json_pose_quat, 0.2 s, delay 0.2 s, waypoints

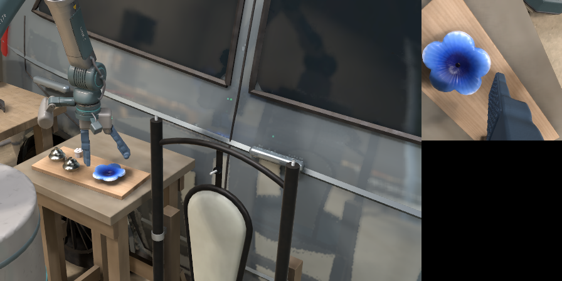R 550 -76 816, -2 3 -100, -32 95 3, 90. Base. Camera -802 -616 1623, 88 14 -46, 17 -99 3
{"arm": {"position": [0.550, -0.076, 0.816], "rotation": [0.006, 0.163, -0.987, -0.014], "gripper": 0.090}, "base": [0.000, 0.000, 0.000]}

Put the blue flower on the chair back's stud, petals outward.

{"arm": {"position": [0.550, -0.078, 0.807]}, "base": [0.000, -0.001, 0.000]}
